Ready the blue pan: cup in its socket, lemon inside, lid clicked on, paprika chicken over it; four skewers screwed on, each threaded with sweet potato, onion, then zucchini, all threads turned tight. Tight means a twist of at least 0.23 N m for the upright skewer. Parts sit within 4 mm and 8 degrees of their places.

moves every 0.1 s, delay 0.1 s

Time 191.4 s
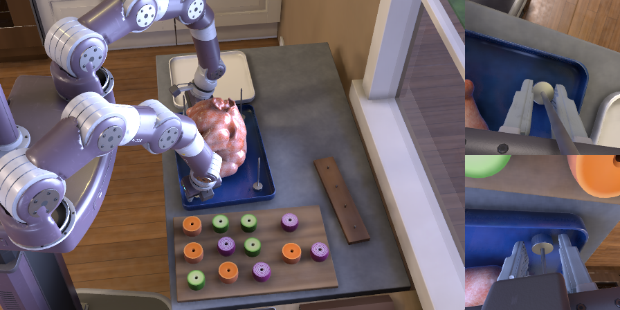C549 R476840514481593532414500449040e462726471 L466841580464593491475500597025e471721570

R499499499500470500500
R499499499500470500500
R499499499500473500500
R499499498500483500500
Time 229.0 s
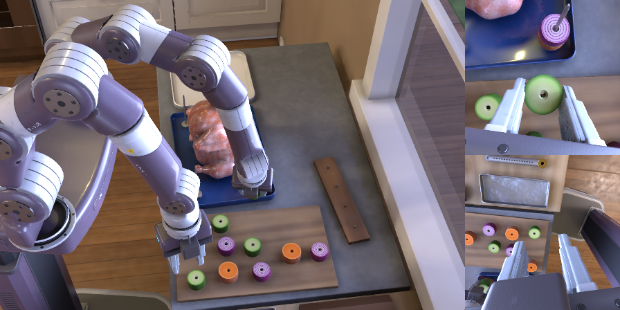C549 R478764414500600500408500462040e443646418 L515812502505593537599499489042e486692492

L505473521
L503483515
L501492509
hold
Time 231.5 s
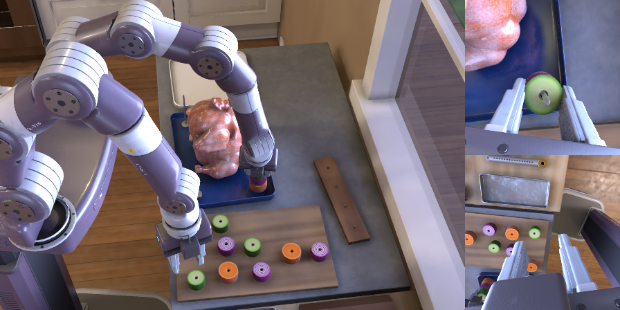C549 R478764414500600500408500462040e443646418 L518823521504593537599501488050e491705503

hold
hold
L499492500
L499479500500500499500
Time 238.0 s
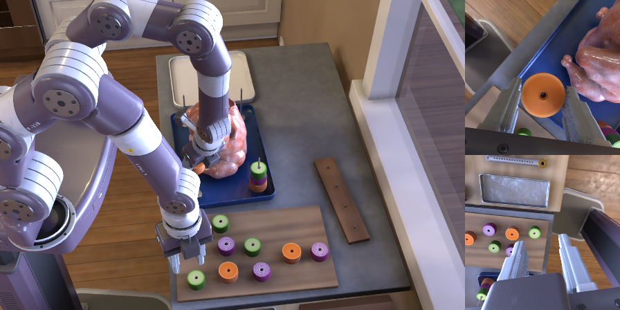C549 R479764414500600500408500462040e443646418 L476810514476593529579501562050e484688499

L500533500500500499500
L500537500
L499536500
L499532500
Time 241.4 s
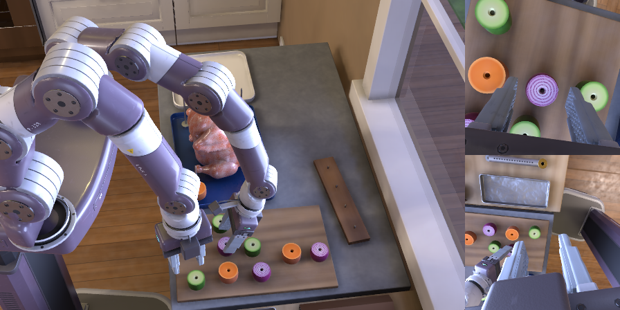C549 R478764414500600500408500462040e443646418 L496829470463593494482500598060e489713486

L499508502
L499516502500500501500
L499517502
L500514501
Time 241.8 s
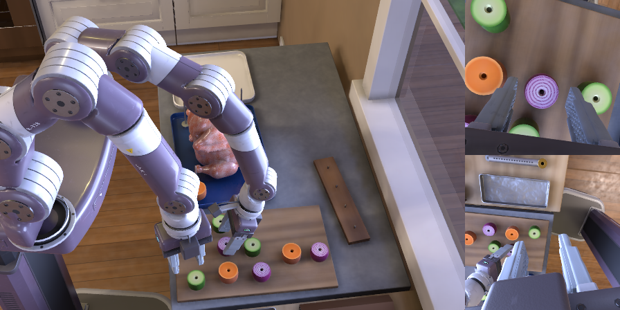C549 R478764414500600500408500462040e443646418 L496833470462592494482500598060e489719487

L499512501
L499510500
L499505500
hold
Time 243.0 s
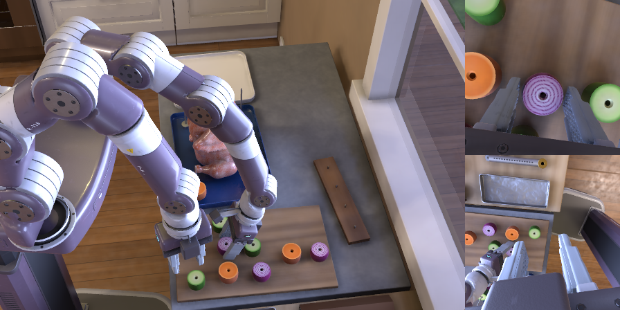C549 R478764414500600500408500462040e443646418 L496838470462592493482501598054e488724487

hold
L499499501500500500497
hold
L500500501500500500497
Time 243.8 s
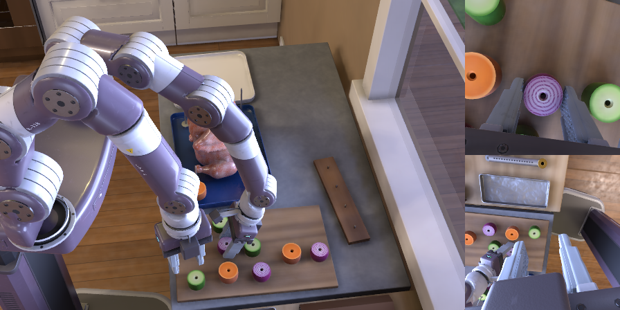C549 R478764414500600500408500462040e443646418 L496838470463593493482501598046e488723487

L498471504500502500500
L495462518500506500500
L492460534500511500500
L489464546500514500500
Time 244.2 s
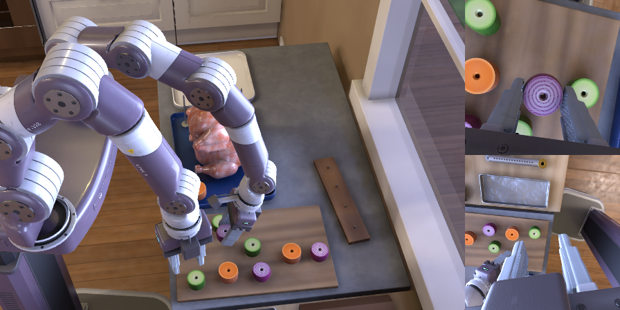C549 R478764413500600500408500462040e443646418 L495824477463593496491501600045e490707490

L488467552501516500500
L487467554501517500500
L487467552501518500500
L488469548501516501500
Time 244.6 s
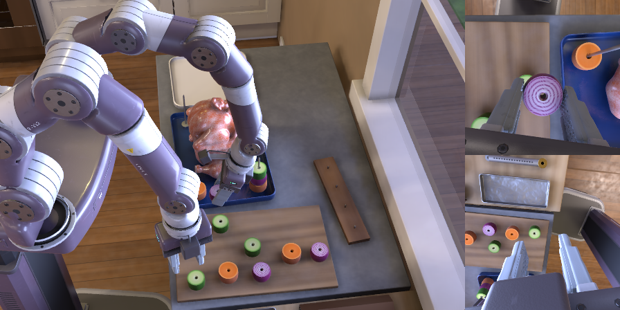C549 R478764414500600500408500462040e443646418 L490810499464593504514501599045e489691502

L489472542501512501500
L491480533502508500500
L494489523502505500500
L497495512501503501500
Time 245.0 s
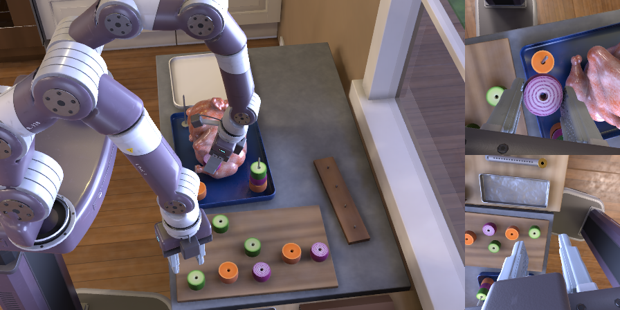C549 R478764414500600500408500462040e443646418 L487802513465593509527501596045e486682510

L498498504
hold
hold
hold
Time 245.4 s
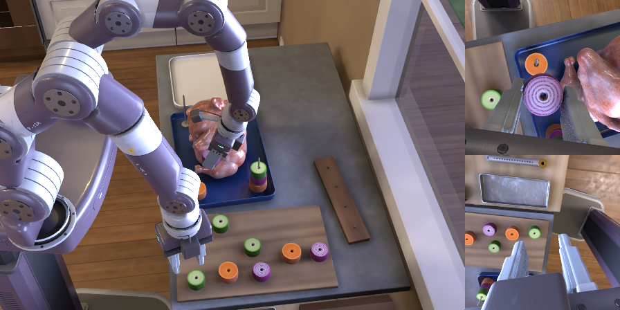C549 R478764414500600500408500462040e443646418 L487802514464593510528501596045e486682510

hold
L488500500
L478501500501500500500
L474504500
L478507500
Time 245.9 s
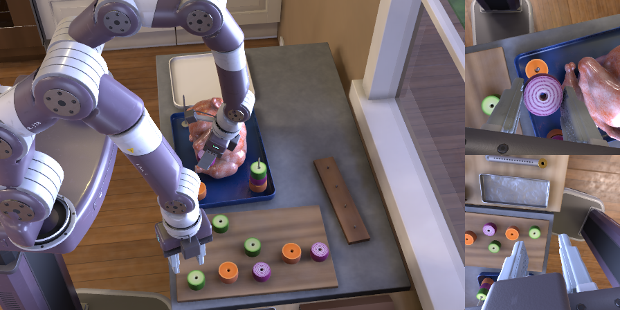C549 R478764414500600500408500462040e443646418 L481802514464593511528500596045e485681509

L486510500
L494513500
L499517500
L500521500
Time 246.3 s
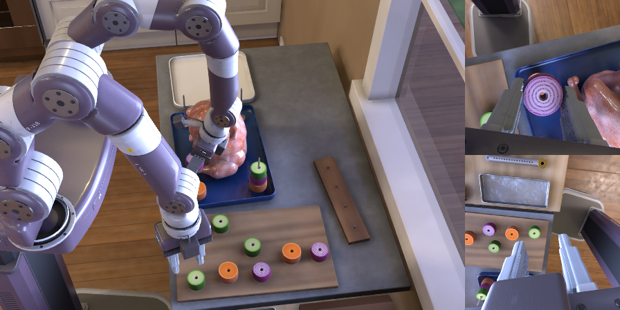C549 R478764414500600500408500462040e443646418 L476808514464593511528500596045e487687509

L500527500
L499533501
L499534501
L499531500
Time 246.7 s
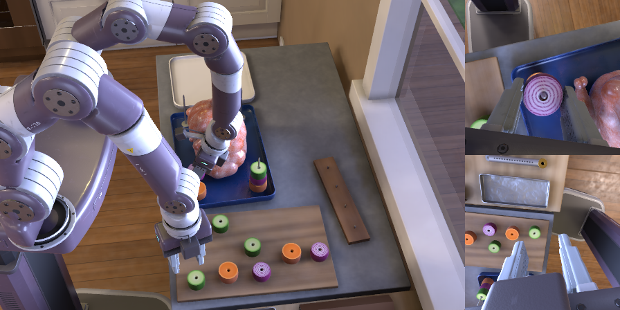C549 R478764414500600500408500462040e443646418 L476820514464592511528500596045e490700509

L500523500
L500515500
L499507500
hold
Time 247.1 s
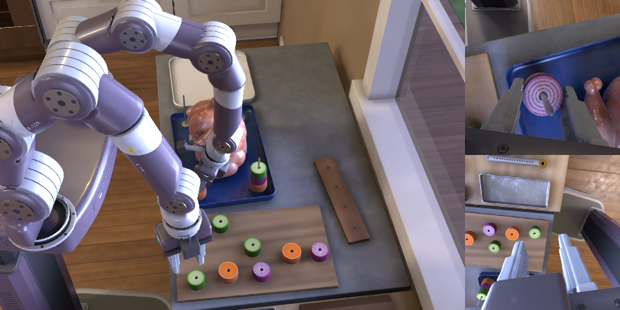C549 R478764414500600500408500462040e443646418 L476830514464593511528500596045e491707509

hold
hold
L499499500500500500512
hold
hold
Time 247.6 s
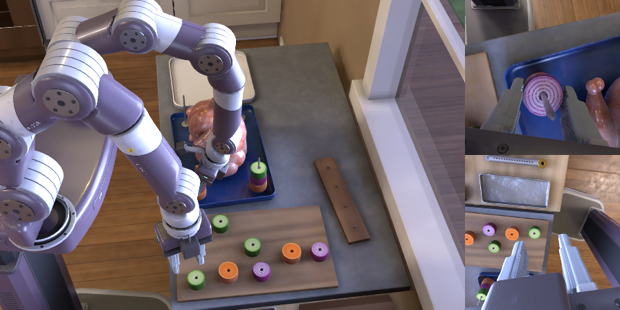C549 R478764414500600500408500462040e443646418 L476830514464593511528500596057e491707509

hold
L500493500
L500480500
L509478497
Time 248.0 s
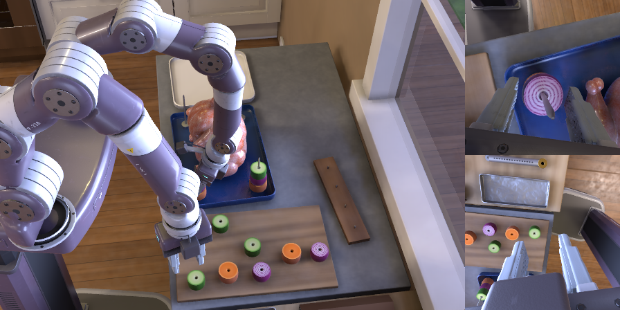C549 R478764414500600500408500462040e443646418 L476828514464593511528500596057e490703509

L525487492
L537499481499499500500
L540508468
L531512458500499500500
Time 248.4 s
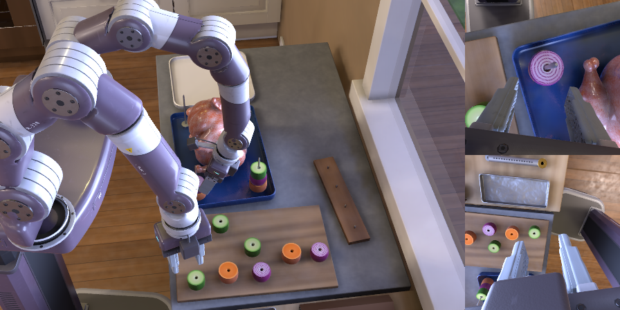C549 R478764414500600500408500462040e443646418 L488824508464593510527500596057e492705504

L515510453
L501508458
L494506469499499499500
L493505483
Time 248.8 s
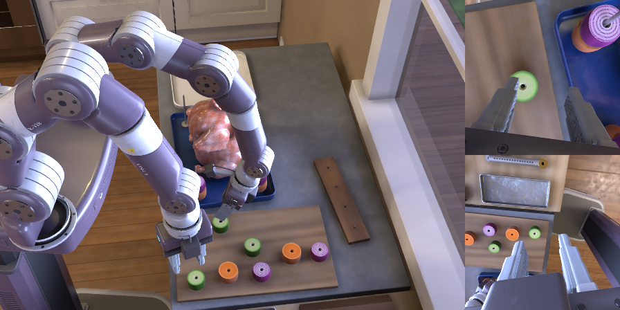C549 R478764413500600500408500462040e443646418 L494828491464593511527499596057e490711492

L496502494
hold
hold
hold
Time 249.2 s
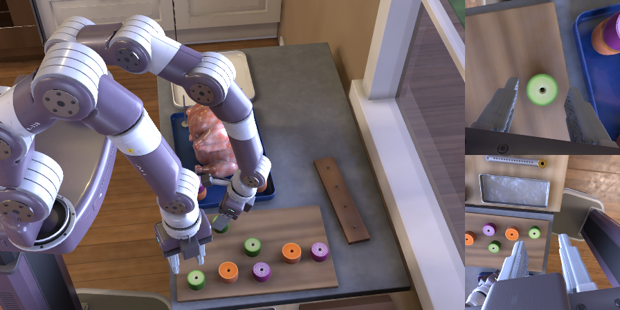C549 R478764414500600500408500462040e443646418 L493829488464593510526500597057e489711491

L499507501500500500497
L499515501
L499516501
L499513501
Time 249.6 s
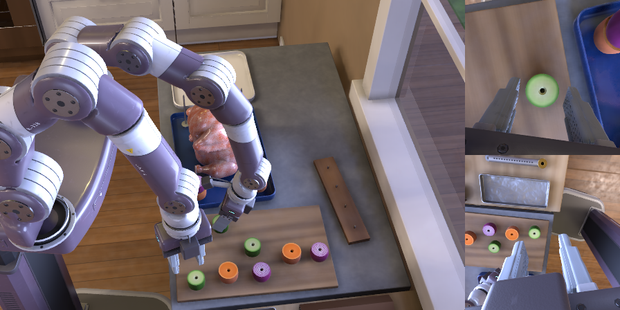C549 R478764414500600500408500462040e443646418 L493833488464593510526500597054e489716491

L499511501
L499510500
hold
L500501500
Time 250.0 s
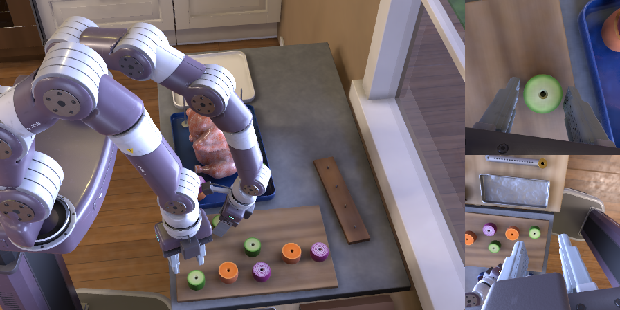C549 R478764414500600500408500462040e443646418 L492838488464593510526500597054e489720491

hold
hold
L499499501500500500497
hold
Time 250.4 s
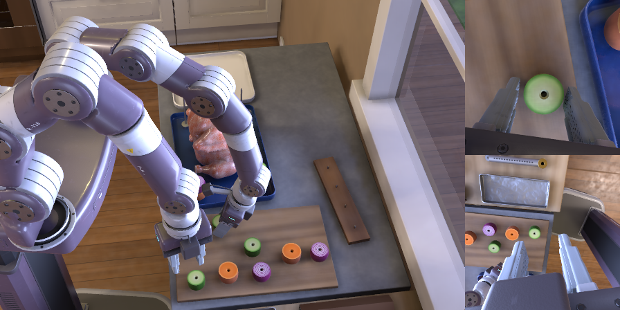C549 R478764414500600500408500462040e443646418 L493838488464593510526500597052e489720491

L499499500500500500497
hold
L499499500500500500497
hold
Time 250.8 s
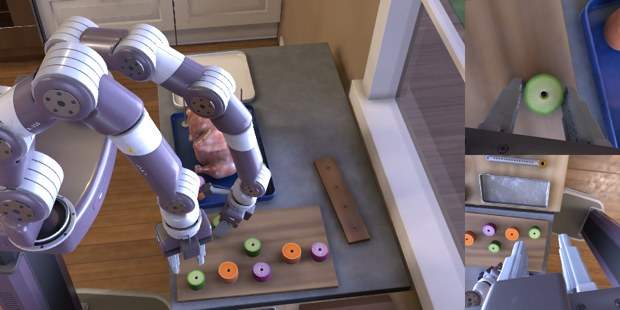C549 R478764414500600500408500462040e443646418 L493838488464593510526500597046e489720491

L499500501500500500497
hold
L499499501500500500497
hold
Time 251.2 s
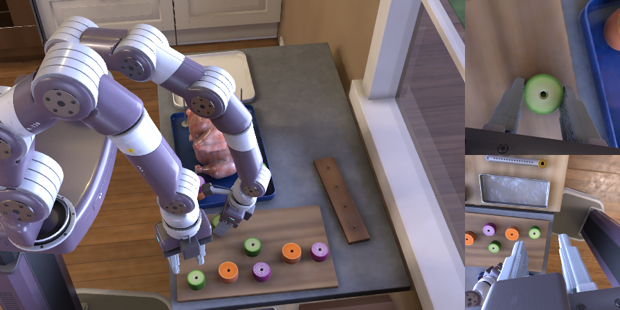C549 R478764414500600500408500462040e443646418 L493838488464593510526500597043e489720491

L499497500
L499486500500500500497
L499473503
L496461513
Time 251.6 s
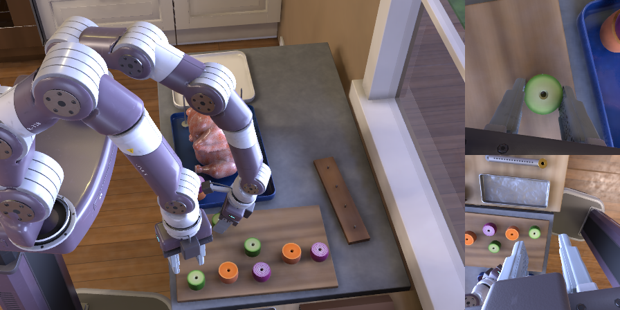C549 R478764414500600500408500462040e443646418 L493833488464593510526500597042e489715491

L492454525500501500500
L490453534
L490454537500501500500
L490458534500501501500
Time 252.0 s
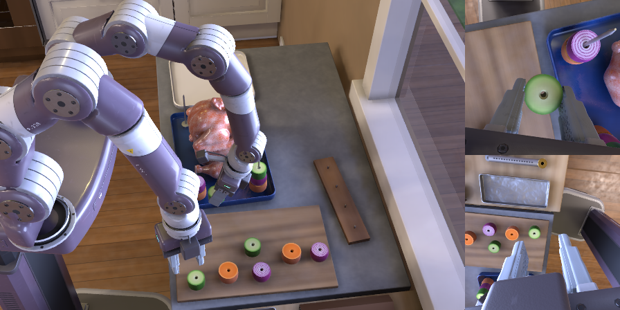C549 R478764414500600500408500462040e443646418 L489814501465593509527500596041e489694500

L491464530501501501500
L493474523501501501500
L495483516
L497491509
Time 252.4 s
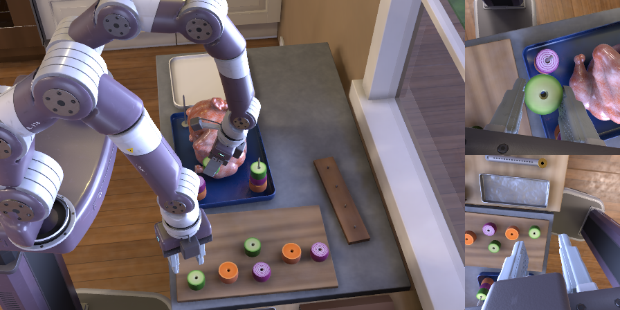C549 R478764414500600500408500462040e443646418 L487802511464593510528501596041e486682508

hold
hold
hold
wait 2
L498500499
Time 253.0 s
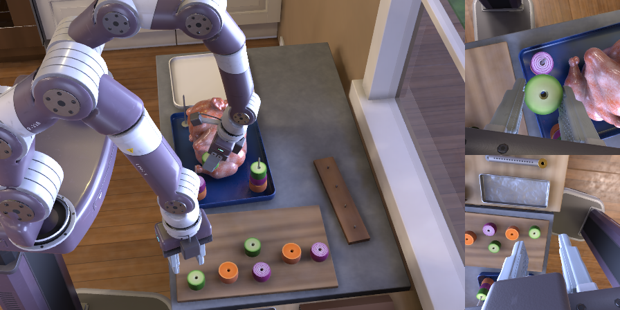C549 R478764414500600500408500462040e443646418 L487801511464593510528500596041e486682508

hold
hold
hold
L488500504
L478501507
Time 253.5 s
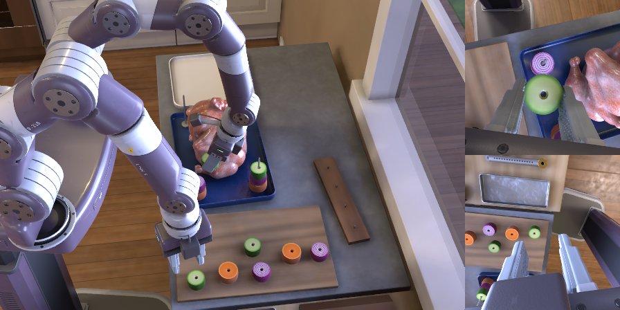C549 R478764414500600500408500462040e443646418 L486802511464593510528500596041e485682508

L475505507
L479509506
L487512503
L496514501
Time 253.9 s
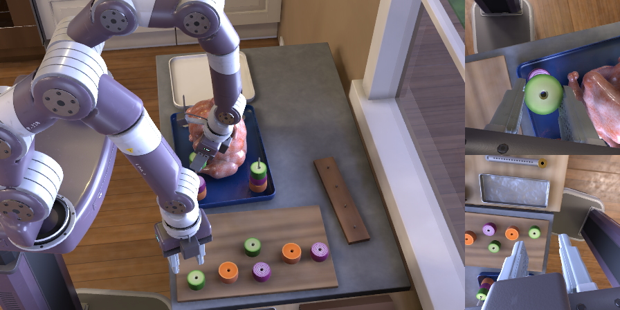C549 R478764414500600500408500462040e443646418 L477805514464593510528500596041e485684509

Re499500500 L499520500e511519498
L499525500
L499527500
L500526500
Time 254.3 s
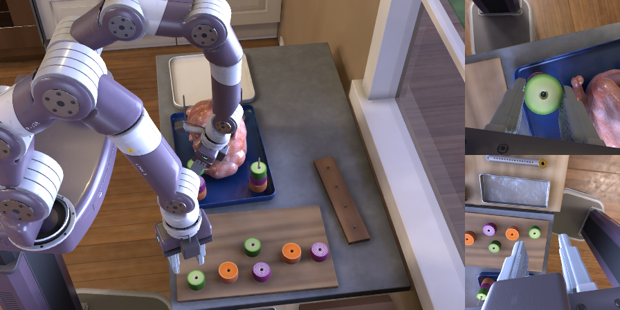C549 R479764414500600500408500462040e443646418 L476814514463593510528500596041e489693509

L499521500
L499515500
L499507500
hold
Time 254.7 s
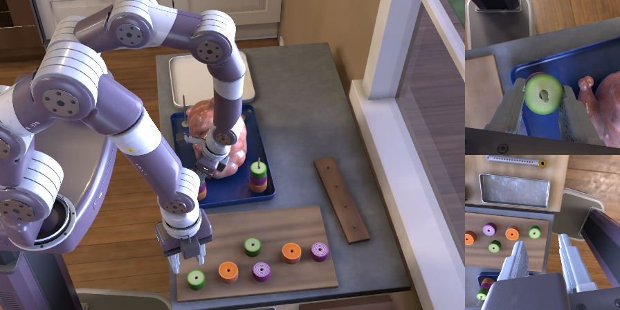C549 R478764414500600500408500462040e443646418 L476823514464593510528500596041e491700509

hold
L499499500500500500519
hold
hold
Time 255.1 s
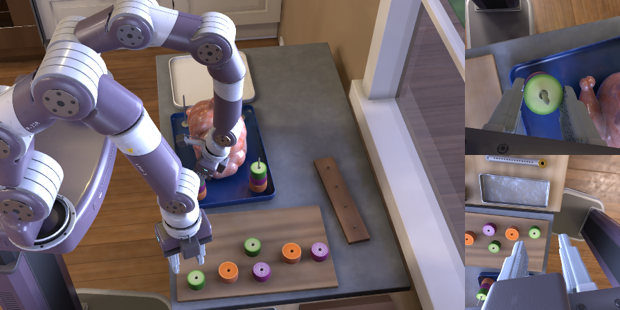C549 R478764414500600500408500462040e443646418 L476823514464593510528500596061e491700509

hold
L499497500
L500487500
L502476498501498499500
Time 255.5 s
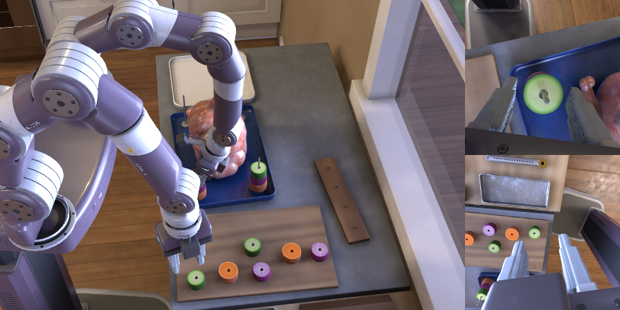C549 R478764414500600500408500462040e443646418 L477821514464593510528500596060e490698509

L510475488501493499500
L520482476500488500500
L528493464499483501500
L531502456499478501500
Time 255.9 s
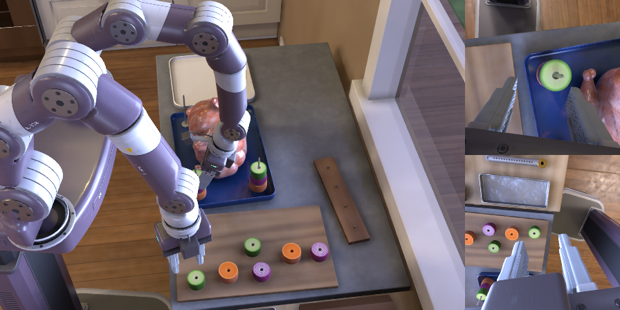C549 R478764414500600500408500462040e443646418 L485813505463593505512499599060e489692505

L530508451499475500500
L526510449499474499500
L521512447499473499500
L516513445499473500500
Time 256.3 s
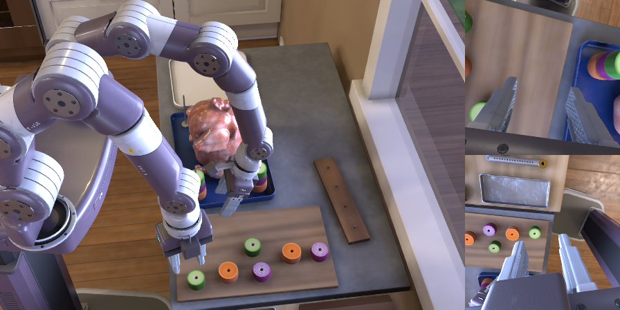C549 R479764414500600500408500462040e443646418 L496818483464593492475499597060e490700496

L511515444499473500500
L506516446498475499500
L500518451498479499500
L496518459499483499500
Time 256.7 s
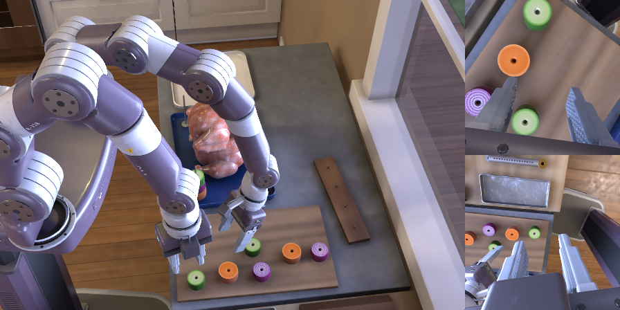C549 R478764413500600500408500462040e443646418 L499825461469593480443499582060e488709486

L495515470499488499500
L496510480499493499500
L497505491
L498502498499499500500
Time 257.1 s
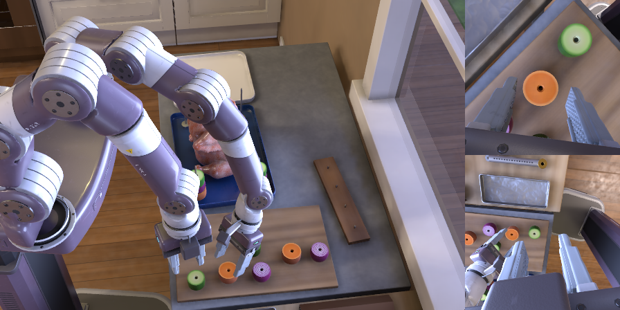C549 R478764413500600500408500462040e443646418 L498829451472593476434500575060e486714480

hold
hold
hold
hold
L499507501
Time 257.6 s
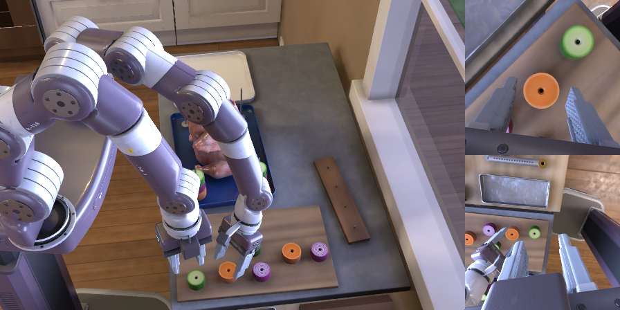C549 R478764414500600500408500462040e443646418 L498830451472593475434500575060e486714481

L499514501
L500514501
L500511501
L499510501
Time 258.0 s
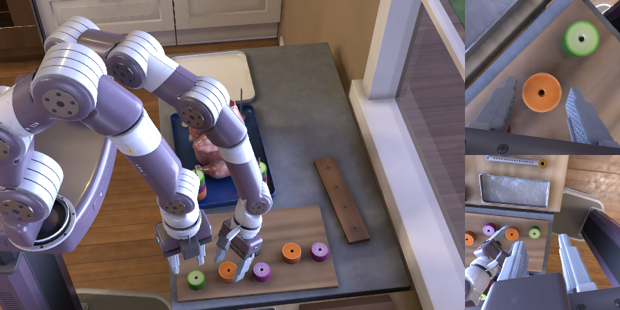C549 R478764413500600500408500462040e443646418 L498835451472593476434500575060e486720481

L499508500
L499504500
hold
hold
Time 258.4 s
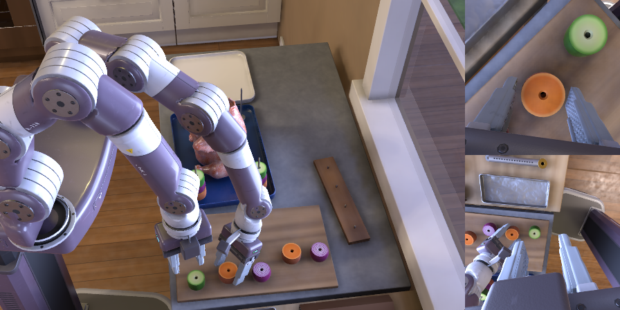C549 R478764413500600500408500462040e443646418 L498838451472593475434500575060e485723481

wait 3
L500499502
hold
L499499501
hold
hold
L499499500500500500497
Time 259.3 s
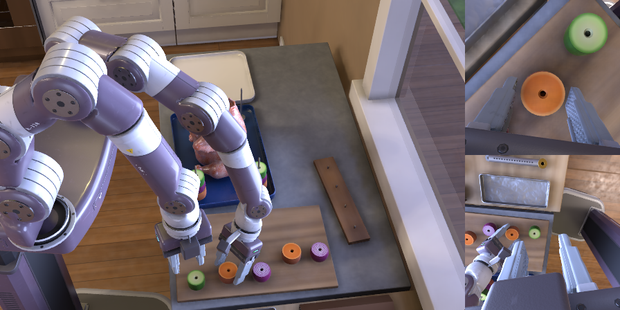C549 R478764414500600500408500462040e443646418 L498838452472593475434500575060e486723481

hold
L499499501500500500497
hold
L500499501500500500497
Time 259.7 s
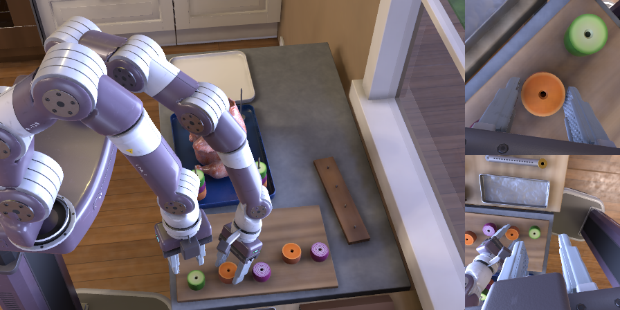C549 R478764413500600500408500462040e443646418 L498838452472593476434500575055e486723481

hold
L499500501499500500497
hold
L499499501500500500497
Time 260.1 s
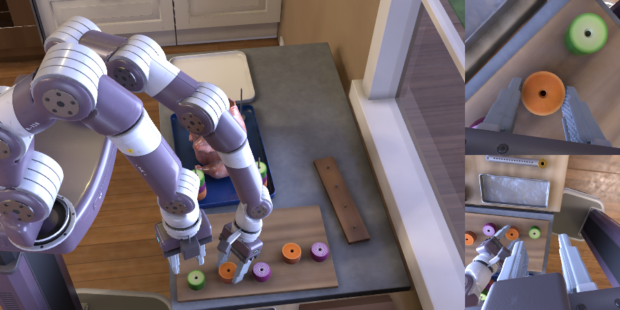C549 R478764413500600500408500462040e443646418 L498838452472593475434500575050e486723481

hold
L499492500
L500479501
L509472509500497500500
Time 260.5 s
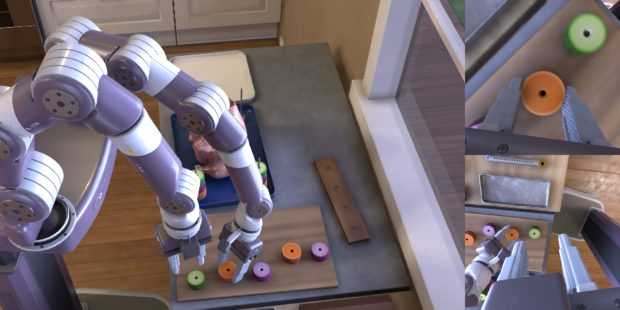C549 R478764414500600500408500462040e443646418 L498836452472593475434500575049e486719481

L524473523500493500500
L536478536500489500500
L541484544500487500500
L541488548500486500500
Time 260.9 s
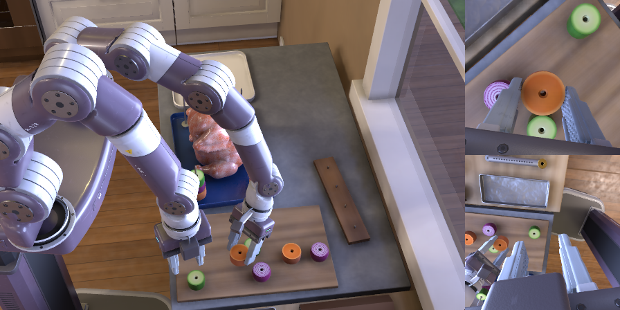C549 R478764413500600500408500462040e443646418 L509825462475593472425500566049e491712493

L539489551500484500500
L535489553500483500500
L532489555501482500500
L528489557501482500500
